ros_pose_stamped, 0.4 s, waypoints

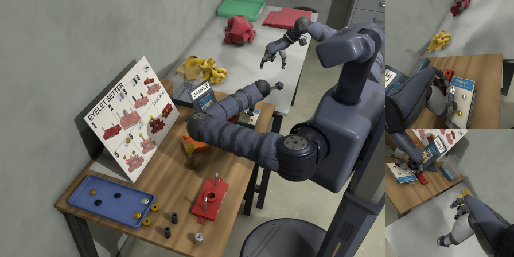R 491 -379 128, 0 0 -100, 75 66 0, 58, tips 15 -3 124, 15 96 125, 6 44 74, -10 41 66, -21 39 59. L 450 -126 33, -1 -1 -100, -90 43 0, 10, tips 18 -29 107, 18 -63 108, 6 -45 63, -10 -42 56, -22 -42 51. Base. Camera -163 919 1004, 49 -56 -67, -75 -66 0
right_pose: {position: {x: 0.4907, y: -0.3794, z: 0.1275}, orientation: {x: 0.413, y: 0.911, z: 0.000, w: 0.001}}
right_gripper: {position: 0.0579}
right_thumb: {thumb_x: 0.0152, thumb_y: -0.0030, thumb_z: 0.1242}
right_index: {index_x: 0.0148, index_y: 0.0960, index_z: 0.1252}
right_middle: {middle_x: 0.0062, middle_y: 0.0437, middle_z: 0.0741}
right_ring: {ring_x: -0.0096, ring_y: 0.0407, ring_z: 0.0656}
right_little: {little_x: -0.0210, little_y: 0.0390, little_z: 0.0594}
left_pose: {position: {x: 0.4497, y: -0.1258, z: 0.0333}, orientation: {x: 0.535, y: -0.845, z: 0.004, w: 0.005}}
left_gripper: {position: 0.0101}
left_thumb: {thumb_x: 0.0178, thumb_y: -0.0291, thumb_z: 0.1069}
left_index: {index_x: 0.0176, index_y: -0.0633, index_z: 0.1081}
left_middle: {middle_x: 0.0063, middle_y: -0.0452, middle_z: 0.0628}
left_ring: {ring_x: -0.0105, ring_y: -0.0421, ring_z: 0.0562}
left_little: {little_x: -0.0219, little_y: -0.0418, little_z: 0.0512}
base: {forward: 0.0000, left: 0.0000, turn_left: 0.000}

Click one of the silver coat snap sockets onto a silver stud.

right_pose: {position: {x: 0.4906, y: -0.3793, z: 0.1276}, orientation: {x: 0.413, y: 0.911, z: 0.000, w: 0.001}}
right_gripper: {position: 0.0573}
right_middle: {middle_x: 0.0062, middle_y: 0.0437, middle_z: 0.0742}
right_ring: {ring_x: -0.0096, ring_y: 0.0407, ring_z: 0.0657}
right_little: {little_x: -0.0216, little_y: 0.0391, little_z: 0.0589}
left_pose: {position: {x: 0.4504, y: -0.1241, z: 0.0254}, orientation: {x: 0.535, y: -0.845, z: 0.004, w: 0.005}}
left_gripper: {position: 0.0000}
left_thumb: {thumb_x: 0.0175, thumb_y: -0.0360, thumb_z: 0.1037}
left_index: {index_x: 0.0188, index_y: -0.0563, index_z: 0.1050}
left_middle: {middle_x: 0.0064, middle_y: -0.0445, middle_z: 0.0636}
left_ring: {ring_x: -0.0107, ring_y: -0.0423, ring_z: 0.0559}
left_little: {little_x: -0.0214, little_y: -0.0417, little_z: 0.0512}
